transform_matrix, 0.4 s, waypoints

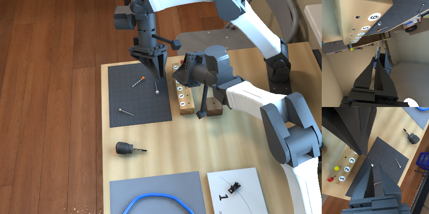R 452 -230 92, -4 50 -87, 61 70 37, 18. L 401 -215 105, 67 -67 -32, 73 51 46, 8. Camera 364 576 1045, 7 -58 -81, -100 -4 -5
right matrix: -0.791 0.611 -0.039 0.452 0.515 0.698 0.497 -0.230 0.331 0.373 -0.867 0.092; gripper: 0.018
left matrix: 0.141 0.726 0.673 0.401 0.544 0.512 -0.665 -0.215 -0.827 0.460 -0.323 0.105; gripper: 0.008

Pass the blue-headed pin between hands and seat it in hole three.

right matrix: -0.478 0.877 -0.049 0.464 0.768 0.444 0.462 -0.248 0.427 0.184 -0.886 0.072
left matrix: -0.163 0.848 0.505 0.372 0.492 0.514 -0.703 -0.243 -0.855 0.134 -0.500 0.147; gripper: 0.000
